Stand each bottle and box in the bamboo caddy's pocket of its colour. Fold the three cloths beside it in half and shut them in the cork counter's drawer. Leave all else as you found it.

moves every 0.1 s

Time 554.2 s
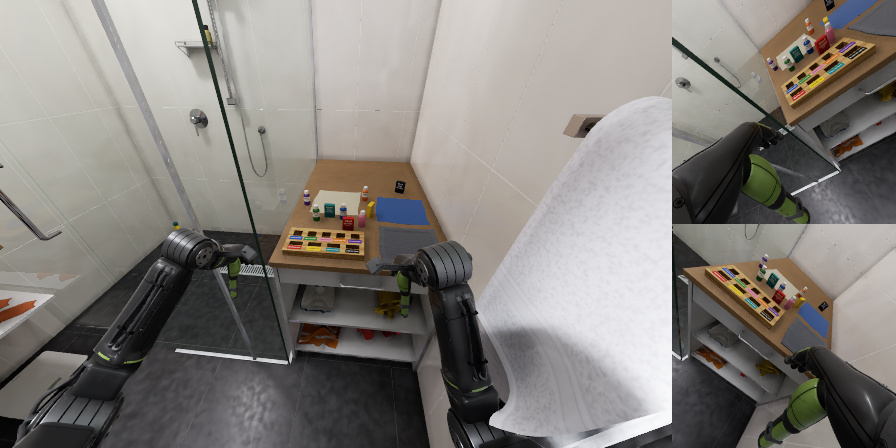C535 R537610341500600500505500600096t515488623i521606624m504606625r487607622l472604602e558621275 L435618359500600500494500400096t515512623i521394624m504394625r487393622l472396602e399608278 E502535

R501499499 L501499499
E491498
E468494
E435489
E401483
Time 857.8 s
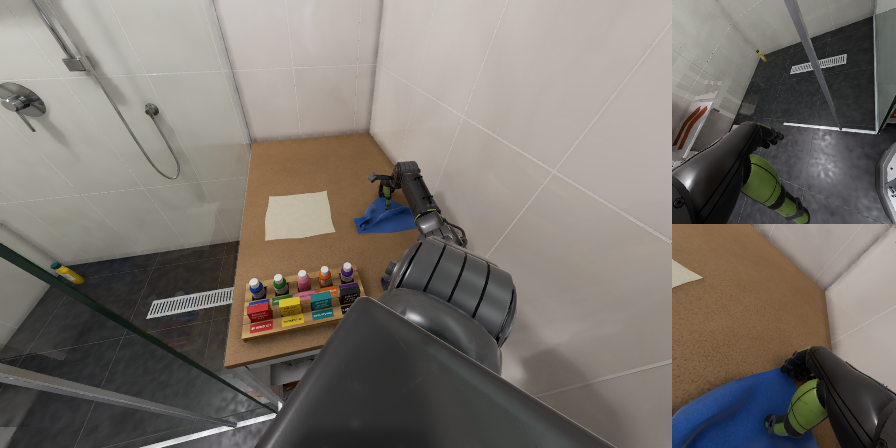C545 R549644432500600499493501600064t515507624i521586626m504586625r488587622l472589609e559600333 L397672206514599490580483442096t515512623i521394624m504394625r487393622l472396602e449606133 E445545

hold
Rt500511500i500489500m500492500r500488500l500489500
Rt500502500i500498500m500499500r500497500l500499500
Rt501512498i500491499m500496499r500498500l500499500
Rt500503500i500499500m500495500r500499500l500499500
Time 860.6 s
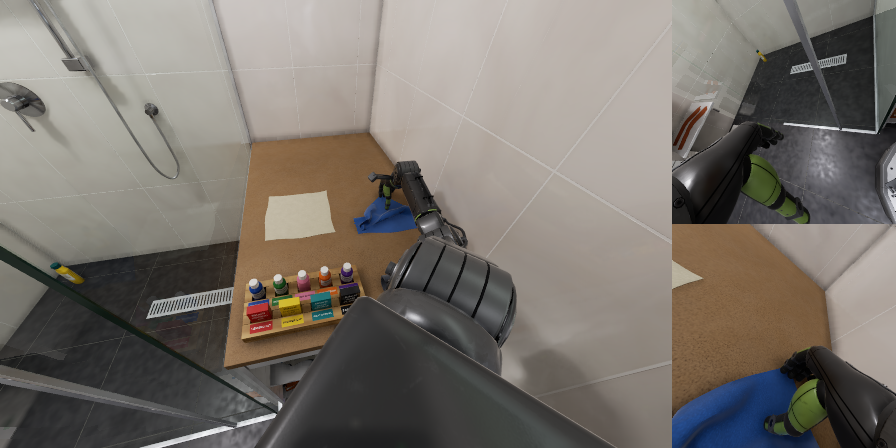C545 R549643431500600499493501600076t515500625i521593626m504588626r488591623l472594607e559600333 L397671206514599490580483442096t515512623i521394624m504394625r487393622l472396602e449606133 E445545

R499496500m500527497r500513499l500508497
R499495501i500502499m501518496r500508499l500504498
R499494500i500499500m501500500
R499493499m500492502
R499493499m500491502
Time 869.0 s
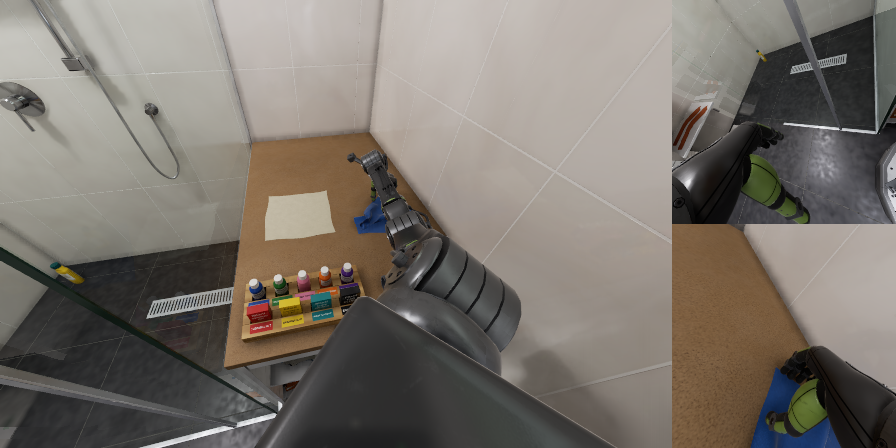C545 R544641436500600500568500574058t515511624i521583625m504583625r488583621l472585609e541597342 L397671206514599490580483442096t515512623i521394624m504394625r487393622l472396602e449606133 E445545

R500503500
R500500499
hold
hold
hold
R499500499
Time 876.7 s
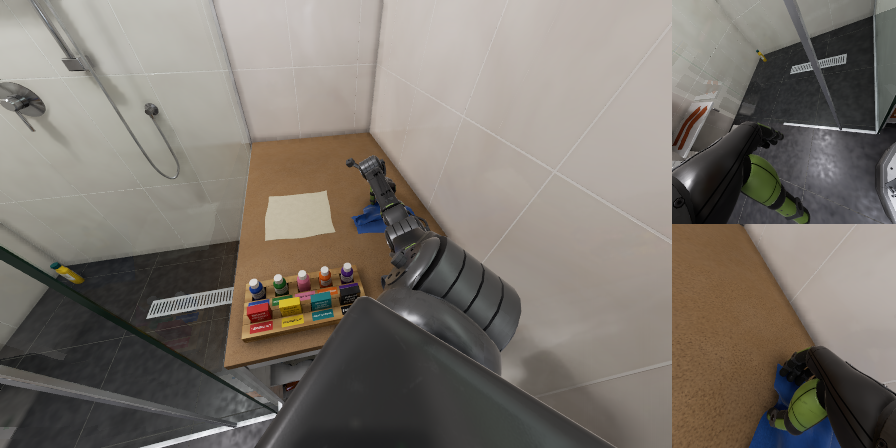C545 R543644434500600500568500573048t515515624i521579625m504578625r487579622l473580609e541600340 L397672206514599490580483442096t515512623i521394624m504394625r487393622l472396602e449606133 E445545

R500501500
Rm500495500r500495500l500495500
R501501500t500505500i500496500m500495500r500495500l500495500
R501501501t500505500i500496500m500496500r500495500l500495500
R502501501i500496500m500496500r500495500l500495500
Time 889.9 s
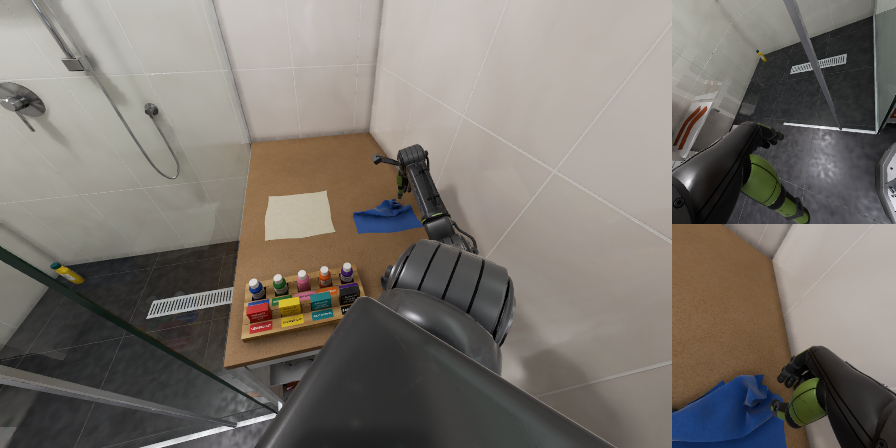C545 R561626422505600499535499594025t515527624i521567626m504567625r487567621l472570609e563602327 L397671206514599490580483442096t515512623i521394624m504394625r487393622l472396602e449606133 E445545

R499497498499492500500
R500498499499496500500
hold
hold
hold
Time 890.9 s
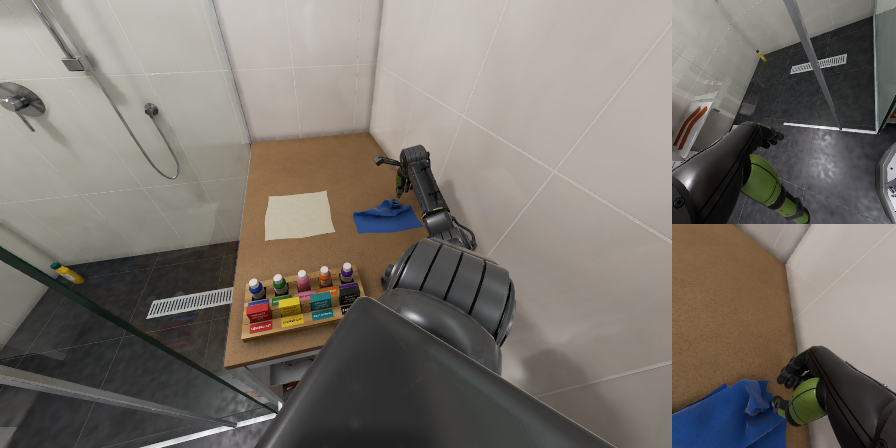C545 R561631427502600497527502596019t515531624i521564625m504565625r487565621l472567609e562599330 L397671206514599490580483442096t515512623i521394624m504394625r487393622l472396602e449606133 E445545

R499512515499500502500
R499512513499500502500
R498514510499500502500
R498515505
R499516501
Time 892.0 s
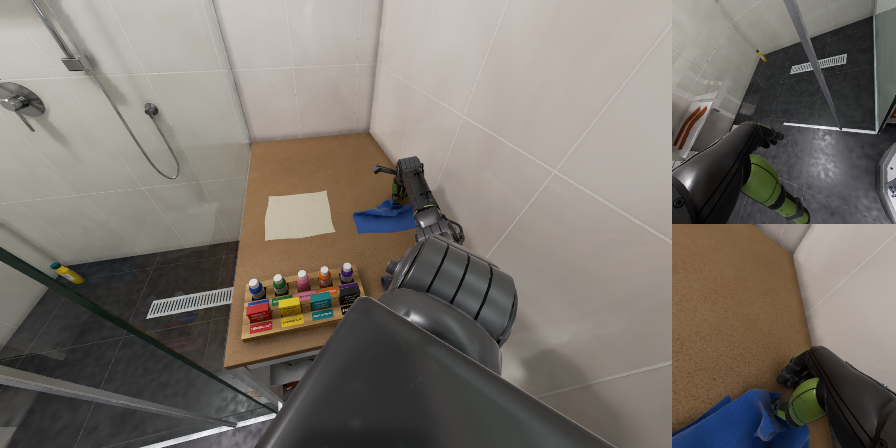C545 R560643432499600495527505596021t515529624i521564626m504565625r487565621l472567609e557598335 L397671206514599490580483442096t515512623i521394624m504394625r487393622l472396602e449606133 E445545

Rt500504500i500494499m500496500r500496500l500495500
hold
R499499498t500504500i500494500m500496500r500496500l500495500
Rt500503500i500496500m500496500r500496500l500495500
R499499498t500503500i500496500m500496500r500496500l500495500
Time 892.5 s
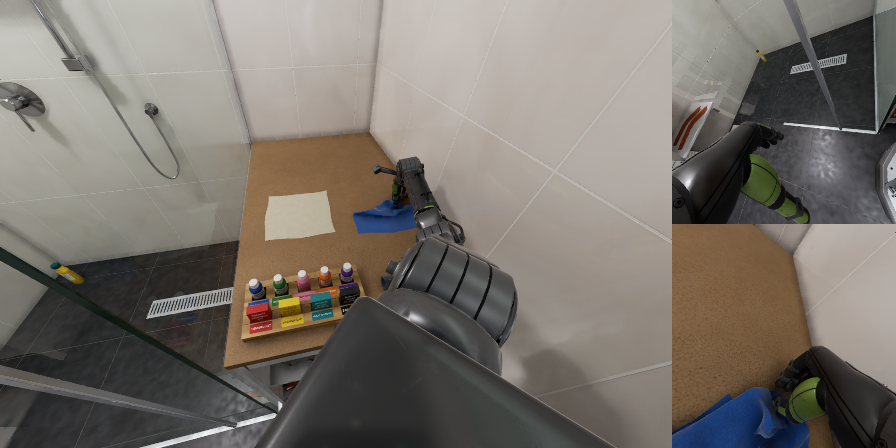C545 R560643432499600495527505596011t515533624i521557625m504560625r487560621l472561609e557598334 L397671206514599490580483442096t515512623i521394624m504394625r487393622l472396602e449606133 E445545

R499498498t500503500i500495500m500495500r500496500l500495500
R499498498t500504500i500495500m500495500r500495500l500495500
R499498498t500504500i500495500m500495500r500495500l501495500
R499499498t500504500i500495499m500495500r500495500l501495500
Rt500504500i500495499m500495500r500495500l500495500
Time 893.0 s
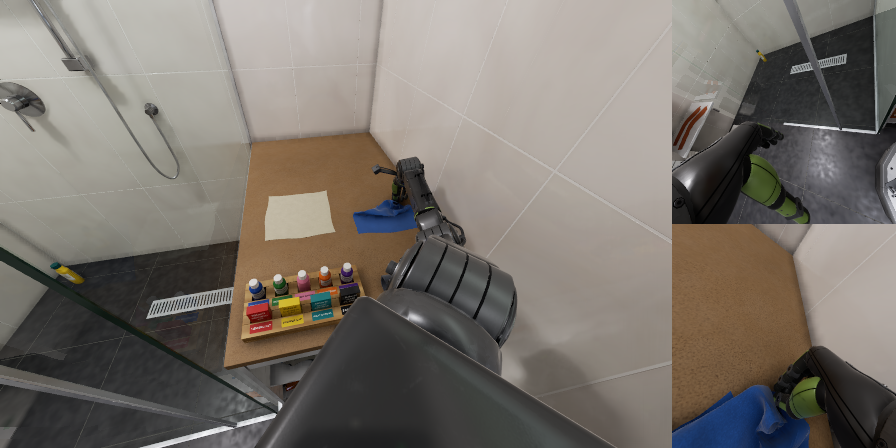C545 R560643431499600495527505596000t515538624i521551626m504552625r487552621l473552609e558599334 L397671206514599490580483442096t515512623i521394624m504394625r487393622l472396602e449606133 E445545

Rt500505500m500495500r500495500l500496500
Rt500506500m500495500r500496500
Rt500507500m500497500
Rt500507499
Rt501510496i500495498m500497498
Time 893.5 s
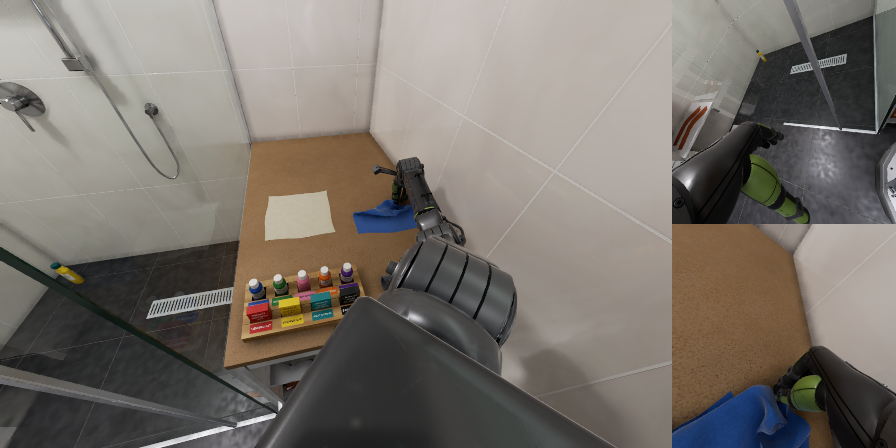C545 R560643431499600495527505596000t514541626i521550625m504548626r487547621l472549609e558599334 L397671206514599490580483442096t515512623i521394624m504394625r487393622l472396602e449606133 E445545

R499498499t502524490i499487494m501493496
R499495499t504535483i497480490m501490494
R500491499t505537482i495480490m501490494
R501485499501499500500t505534483i494482491
R501481498502498499500
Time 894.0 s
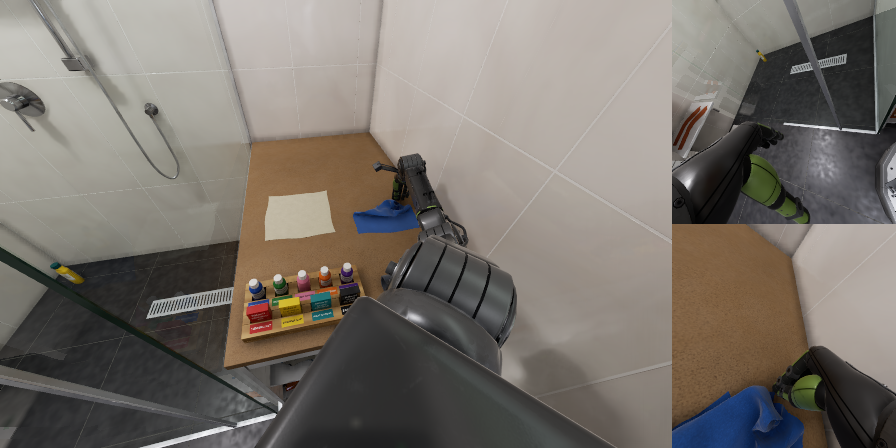C545 R560640431499600496527505596000t514548624i523549625m504548626r487547621l472549609e559599333 L397671206514599490580483442096t515512623i521394624m504394625r487393622l472396602e449606133 E445545

R503480497504497498500e512499493
R505481495506495497500i496480490
R504484495505495497500t502495501i499501500m501502500r500504500l500504500
R503489497504496498500i499501500
R501493499
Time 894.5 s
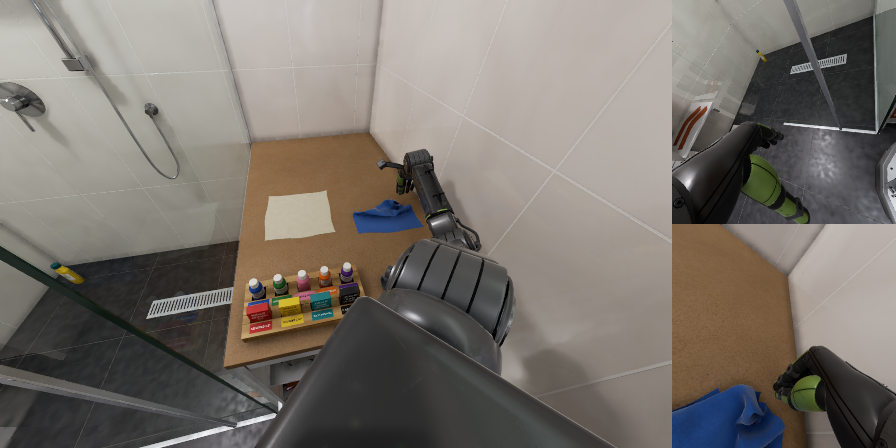C545 R563631429504600505519495598000t514544624i522552626m504550626r487551621l472552609e564599329 L397671206514599490580483442096t515512623i521394624m504394625r487393622l472396602e449606133 E445545

Rt502503499i499496499m500500499
R499499499500500499500t502506497i499495498m500499498
Rt501502499i499497499m500500499
Rt501500499i500499499m500501500
Rt501501499i500498499
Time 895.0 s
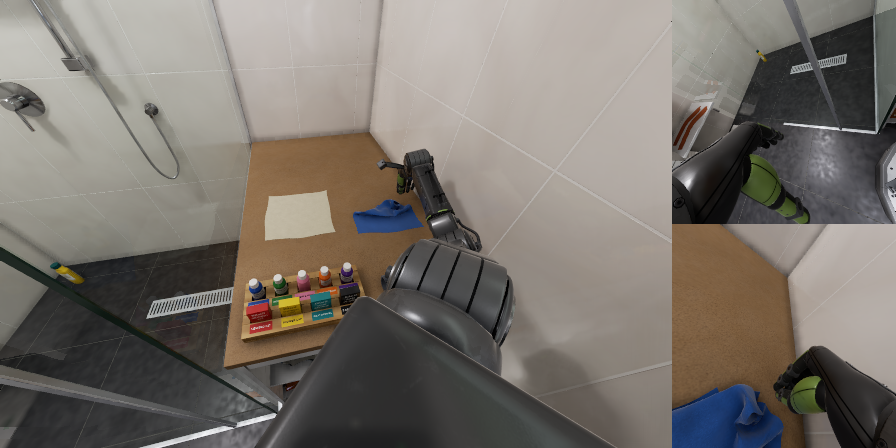C545 R563631429505600505519494598000t514544624i522552626m504550625r487551621l472553609e564599329 L397671206514599490580483442096t515512623i521394624m504394625r487393622l472396602e449606133 E445545

hold
Rt501502499m500499500
R495498497500499501500t501499500i500501500m500502501r500502501l500502500
R486495493499497501500t500487502i501511502m499509501r500512501l499508501
R476493488499494501500t500475501i501523501m499520501r500524501l500518501
R468492483499491501500t500473501i500524500m500521501r501518500l499520500
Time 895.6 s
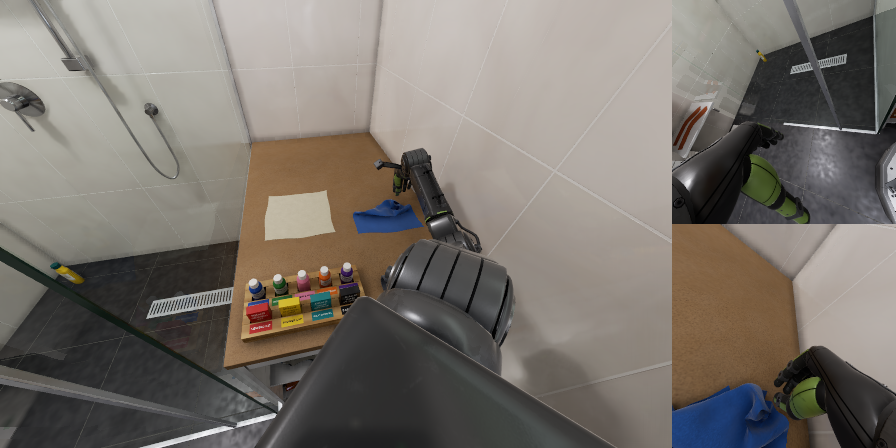C545 R557629427503600504514496599014t514533625i523563627m503560626r487563623l472562610e564601328 L397671206514599490580483442096t515512623i521394624m504394625r487393622l472396602e449606133 E445545

R464492481498490502500t500482499i499516498m501513499r501509499l501517499
R463493481498490502500m501510499r500507499l501510499
R462498483498491501500t501498500l501506499
R461503484498491501500i499500500
R461507485499491501500l500501500
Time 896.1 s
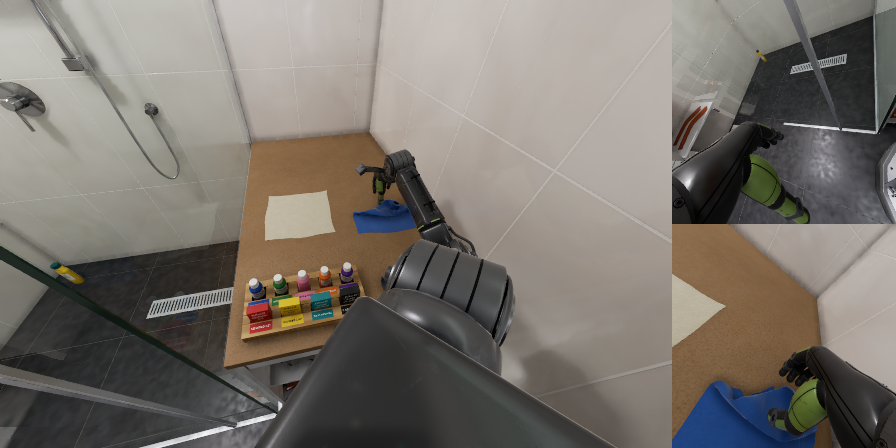C545 R537628417500600501496499600048t515515624i522578625m504578625r487578622l473580609e562605325 L397671206514599490580483442096t515512623i521394624m504394625r487393622l472396602e449606133 E445545

R461509485499492500500
R466508487499493500500t500501500
R474506491499494500500
R484504495
hold
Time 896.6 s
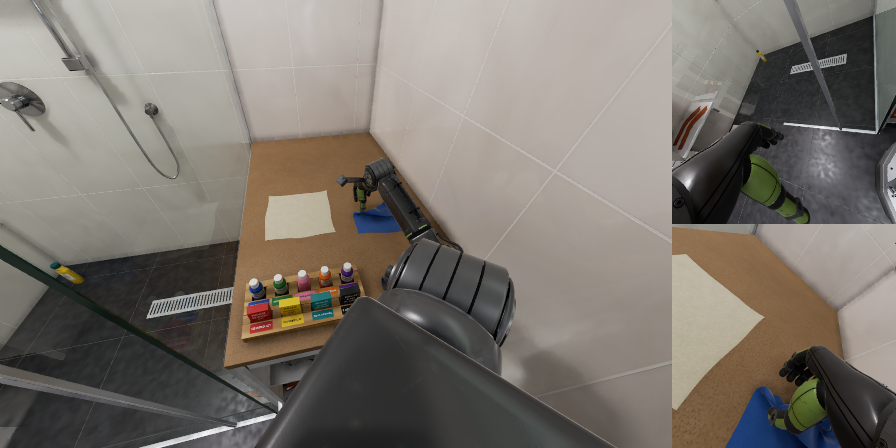C545 R521632412501600500484500599047t515516624i521578625m504578625r487578622l473580609e559608324 L397671206514599490580483442096t515512623i521394624m504394625r487393622l472396602e449606133 E445545

R499499499
hold
hold
R499504500
R499510500
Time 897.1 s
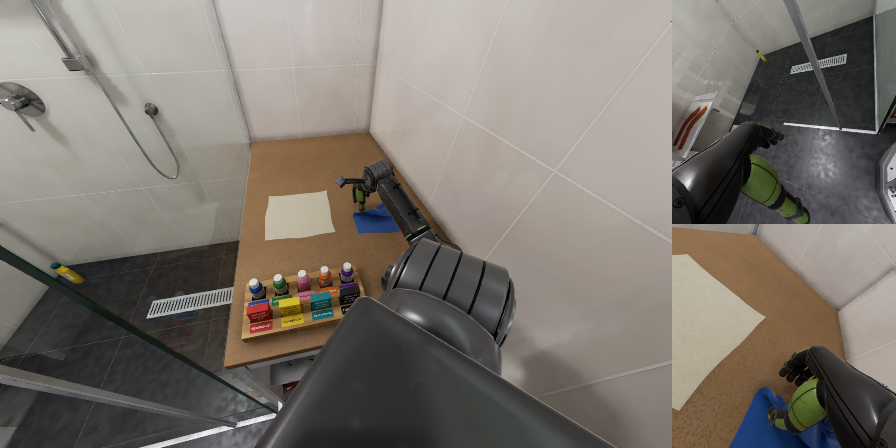C545 R521633412500600500485500599047t515516624i521578625m504578625r487578622l472580609e559608324 L397671206514599490580483442096t515512623i521394624m504394625r487393622l472396602e449606133 E445545

R499516500500499501500
R499519501
R498516501
R498510500
R499505500
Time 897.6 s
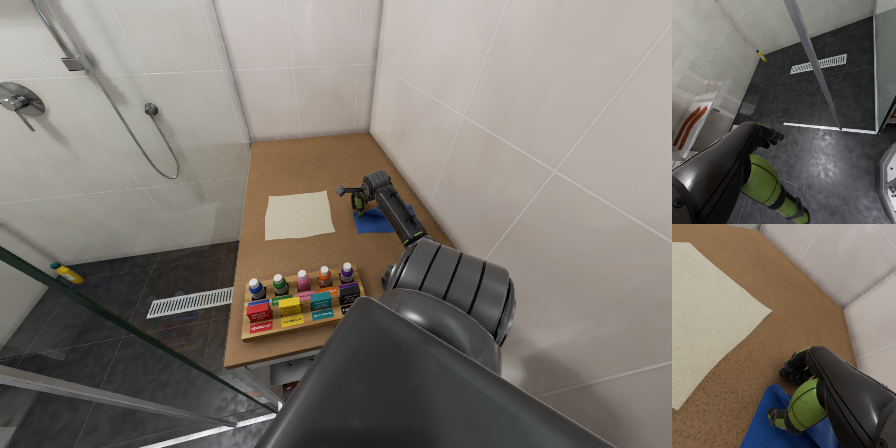C545 R520642412499600500484500599047t515516624i521578625m504578625r487578622l472580609e557610322 L397671206514599490580483442096t515512623i521394624m504394625r487393622l472396602e449606133 E445545

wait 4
R500499499
R500500499
R499501499
R499501500
R500501500
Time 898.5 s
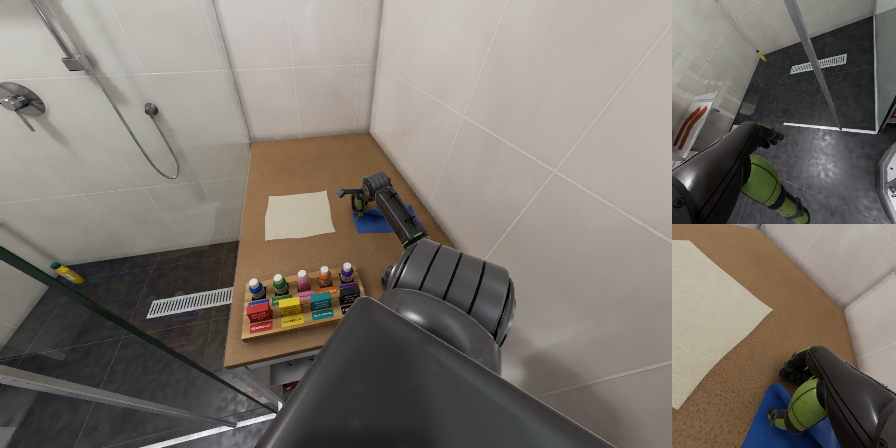C545 R520642412499600500484500599047t515516624i521578625m504578625r487578622l472580609e557611322 L397671206514599490580483442096t515512623i521394624m504394625r487393622l472396602e449606133 E445545

R500501500
R499501499
R499501499
R500501500
R500501500
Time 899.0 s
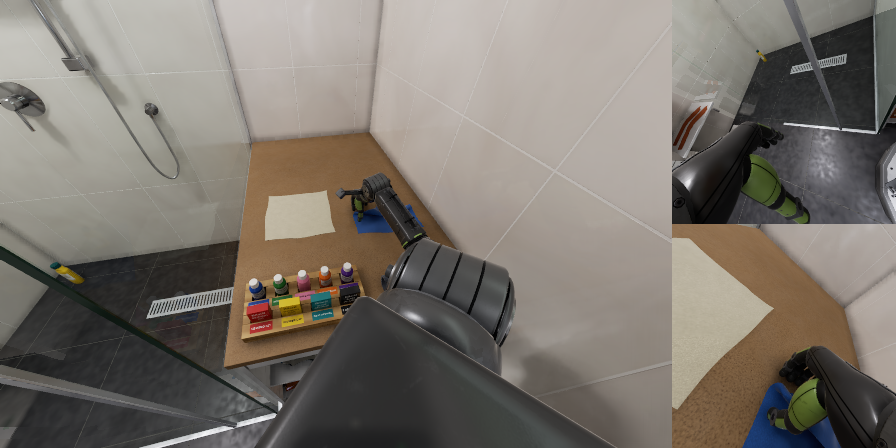C545 R520643412499600500484500599047t515516624i521578625m504578625r487578622l472580609e557611321 L397671206514599490580483442096t515512623i521394624m504394625r487393622l472396602e449606133 E445545

hold
hold
Rt500505500i500495500m500495500r500495500l500495500
hold
Rt500505500i500495500m500495500r500495500l500495500
Rt500505500i500495500m500495500r500495500l500495500
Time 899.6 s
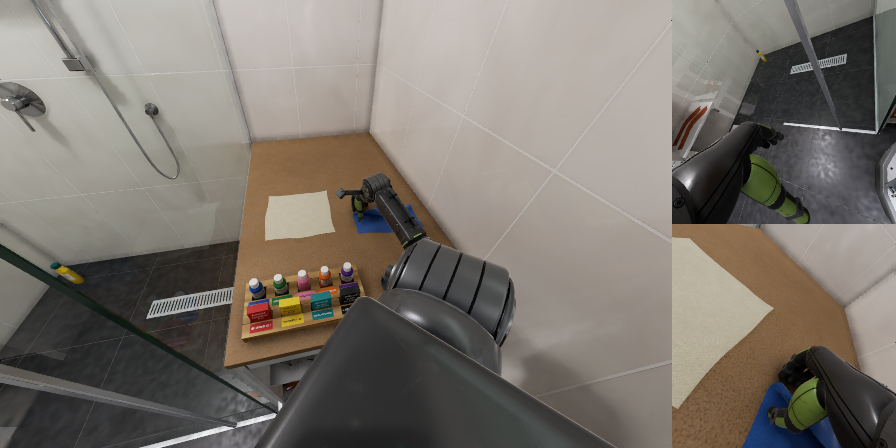C545 R520643412499600500484500599040t515517625i521573625m504572625r487573622l472575609e557611322 L397671206514599490580483442096t515512623i521394624m504394625r487393622l472396602e449606133 E445545

Rt500505500i500495500m500495500r500495500l500495500
R499501500501500500500t500506500i500495500m500495500r500495500l500495500
Rt500507499i500495500m500495500r500494500l500495500
Rt500503499i500495500m500495500r500494500l500495500
Ri500495500m500495500r500494500l500495500
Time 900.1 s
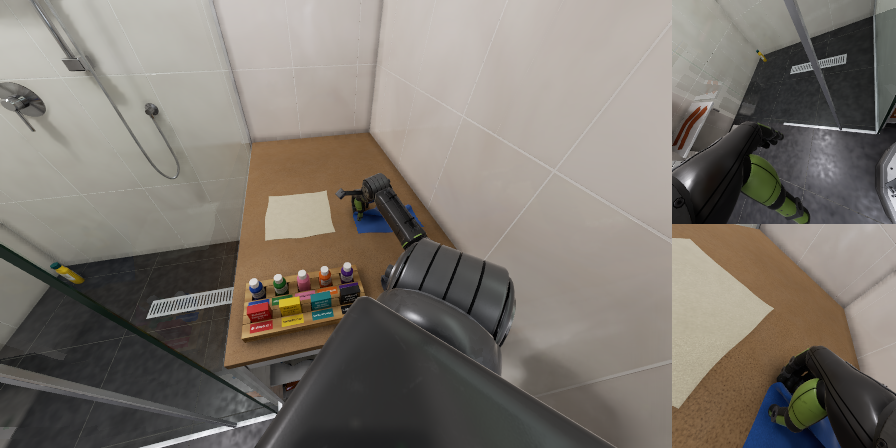C545 R520643412499600500484500599030t515520624i521564625m504564625r487564622l472566609e557611321 L397671206514599490580483442096t515512623i521394624m504394625r487393622l472396602e449606133 E445545

R500501501i500495500m500495500r500494500l500495500
Ri500494500m500495500r500494500l500495500
R500502500i500494500m500495500r500494500l500495500
Ri500493499m500495500r500494500l500495500
Ri500492499m500495500r500494500l500494500
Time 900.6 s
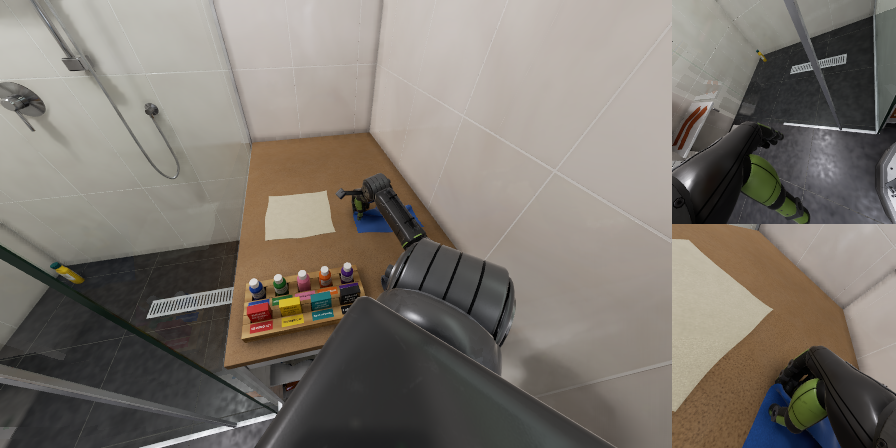C545 R520643413499600501484499599022t515521624i521559626m504556625r487554622l472558609e557611321 L397671206514599490580483442096t515512623i521394624m504394625r487393622l472396602e449606133 E445545

R500502498i500492499m500495500r500494500l500494500
Ri500493500m500495500r500494500l501494500
Ri500493499m500495500l501494500
Ri500492498m500494500
Rt500510499i499494498m500498499
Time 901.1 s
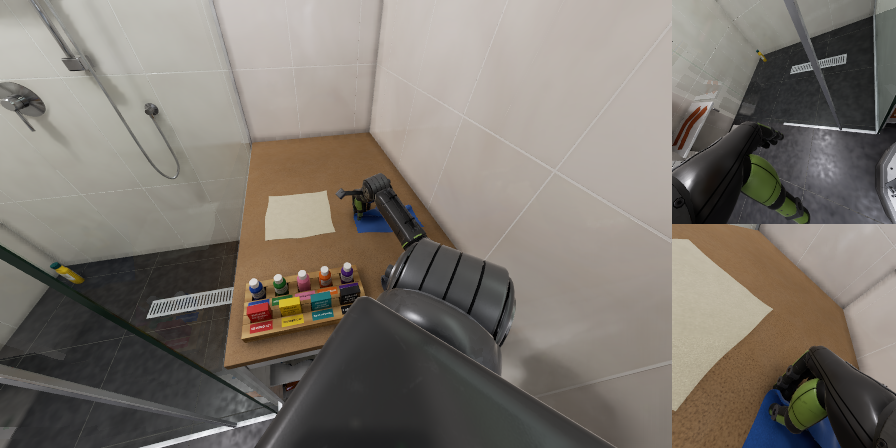C545 R520643413499600501484499599012t515521624i522548625m504549626r487548622l473550609e557611321 L397671206514599490580483442096t515512623i521394624m504394625r487393622l472396602e449606133 E445545

Rt502523495i498490496m501495497
R500502499t503534489i498485493m501492495
Rt504532488i498485492m501491496
Ri498484492
Rt503529488m500493497
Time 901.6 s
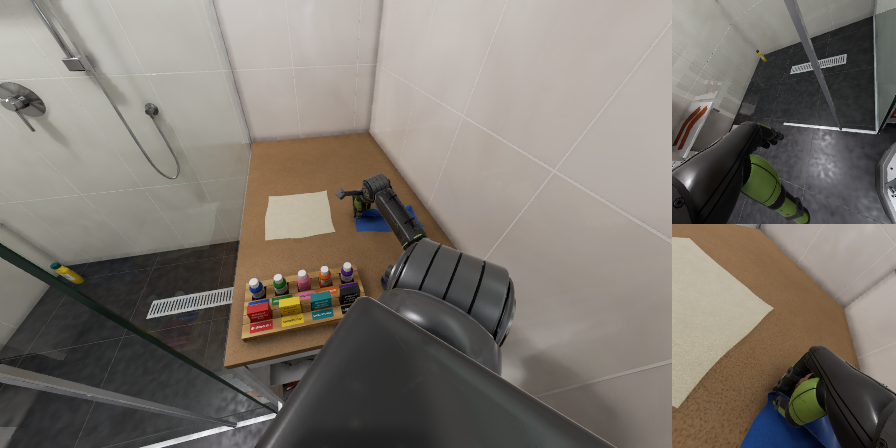C545 R520644413499600501484499599000t516533623i521545624m507545624r487547622l473549609e557611321 L397671206514599490580483442096t515512623i521394624m504394625r487393622l472396602e449606133 E445545

Rt503530487
hold
R499502500
hold
R499501500
hold
hold
hold
hold
hold
R499502501
hold
hold
R499501500
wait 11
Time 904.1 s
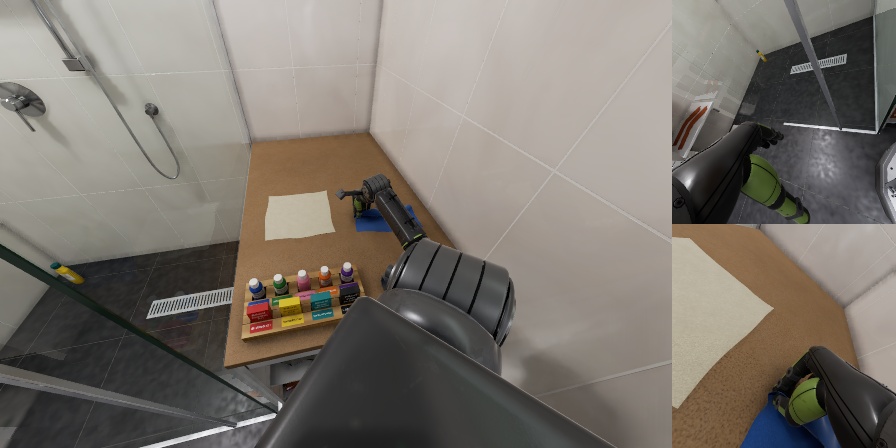C545 R520644412499600501484499599000t516533623i522545624m507545624r487547622l473549609e557611321 L397671206514599490580483442096t515512623i521394624m504394625r487393622l472396602e449606133 E445545

R500495500
R500490499
R501484497t503530487
R502480494
R502477492500500499500
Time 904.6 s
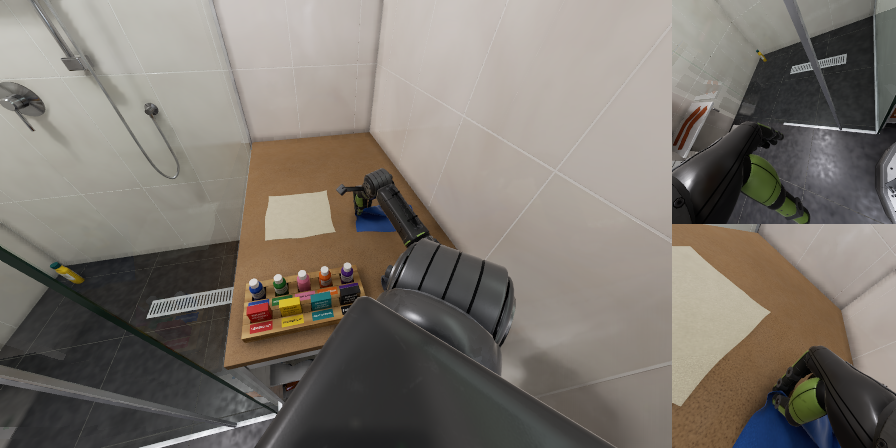C545 R521638411499600501484499599000t516534623i522546624m507545624r487547622l473549609e559610321 L397671206514599490580483442096t515512623i521394624m504394625r487393622l472396602e449606133 E445545

R503478492
R504479491
R504480490
R503484491
R502489494
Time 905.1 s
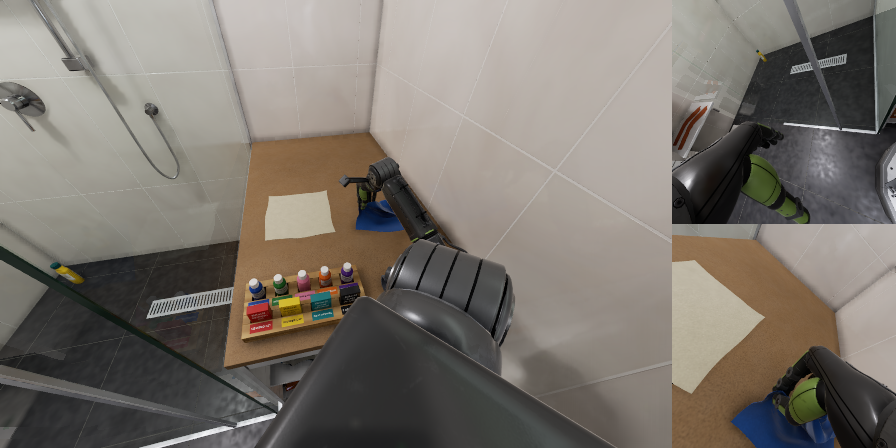C545 R523627406500600501484499599000t516535623i522546624m507545624r487547622l473549609e562608321 L397671206514599490580483442096t515512623i521394624m504394625r487393622l472396602e449606133 E445545

hold
R500498499
hold
R499499500
hold
R500496497
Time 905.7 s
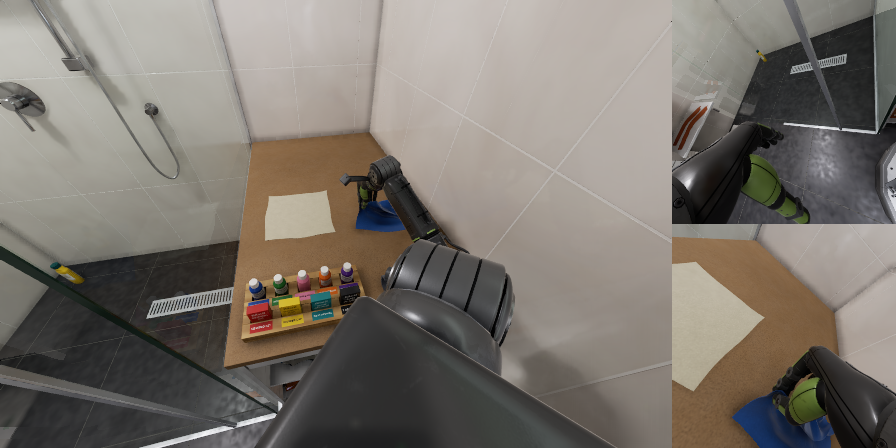C545 R523626405500600500484500599000t516535623i522546624m507545624r487547622l473549609e562608321 L397671206514599490580483442096t515512623i521394624m504394625r487393622l472396602e449606133 E445545

R501492493
R502487488
R502484484
R502483481
R503483480
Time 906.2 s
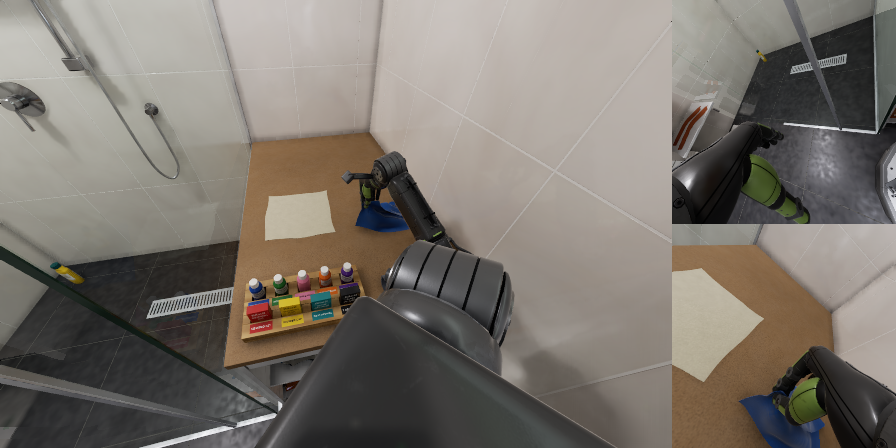C545 R524620399500600501484499599000t516535623i522546624m507545624r487547622l473549609e564608319 L397671206514599490580483442096t515512623i521394624m504394625r487393622l472396602e449606133 E445545

R504484480
R504485480
R503488482
R502491487
R501495492
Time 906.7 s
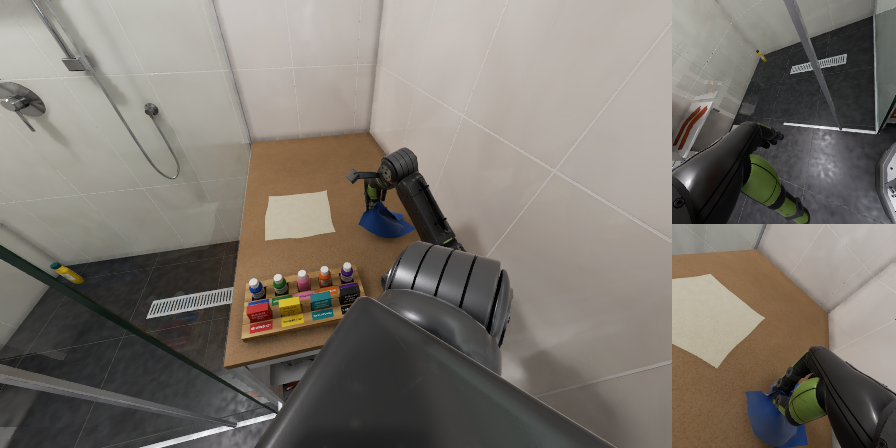C545 R526613389500600501484499599000t516535623i522546624m507545624r487547622l473549609e566609315 L397671206514599490580483442096t515512623i521394624m504394625r487393622l472396602e449606133 E445545

R500498497
hold
hold
hold
hold
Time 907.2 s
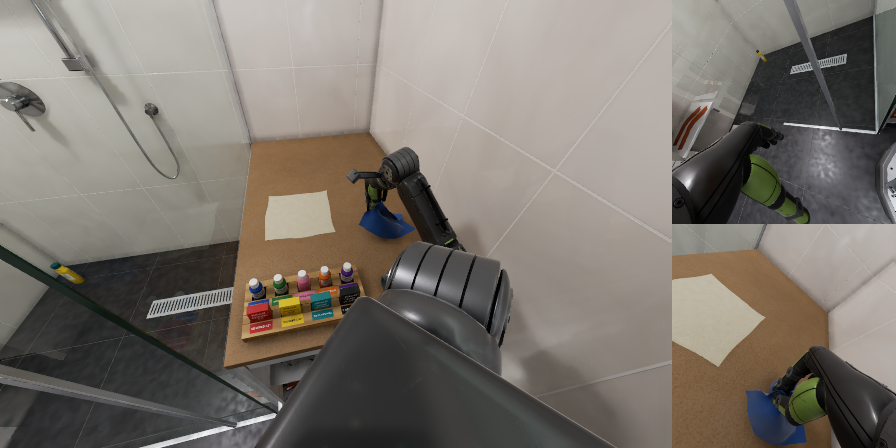C545 R527612388500600500484500599000t516535623i522546624m507545624r487547622l473549609e567609315 L397671206514599490580483442096t515512623i521394624m504394625r487393622l472396602e449606133 E445545

hold
hold
R499500501
hold
R499499500
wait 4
R500505497
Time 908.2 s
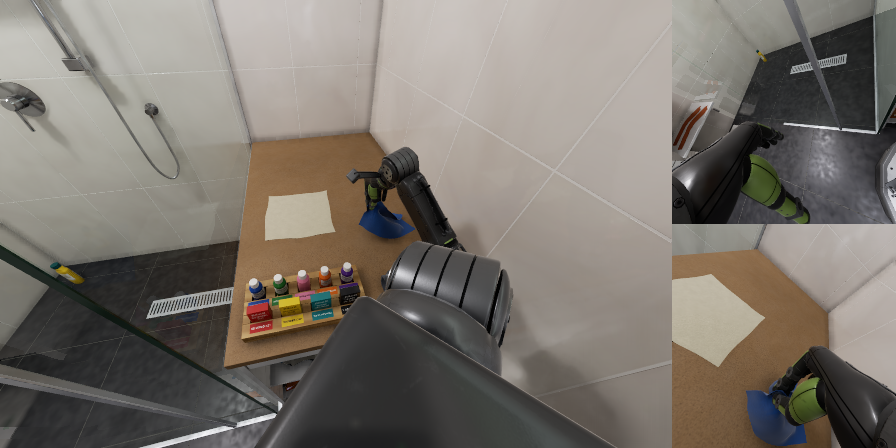C545 R526612388500600500484500599000t516535623i522546624m507545624r487547622l473549609e567609315 L397671206514599490580483442096t515512623i521394624m504394625r487393622l472396602e449606133 E445545

R500510494500501501500
R500515491
R501517489500501500500
R502519487
R502518485500501500500
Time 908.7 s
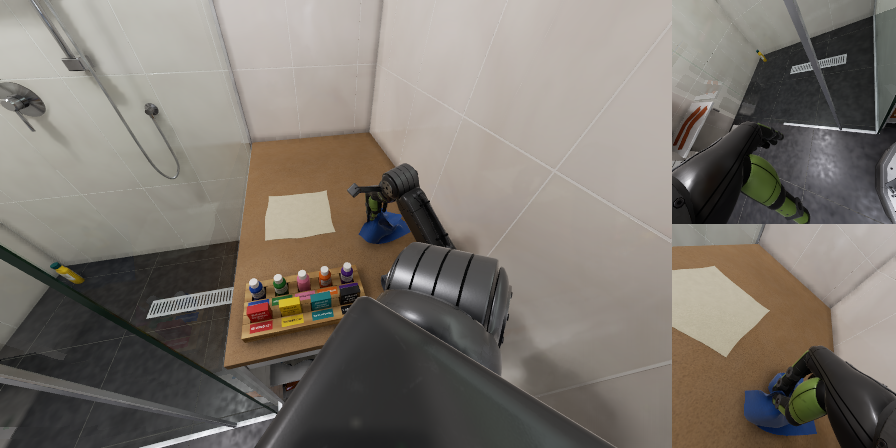C545 R527621383500600500485500599000t516535623i522546624m507545624r487547622l473549609e567614306 L397671206514599490580483442096t515512623i521394624m504394625r487393622l472396602e449606133 E445545

R501516484500501500500
R501515483500501500500
R502515481500501500500
R503514481500502500500
R503513481
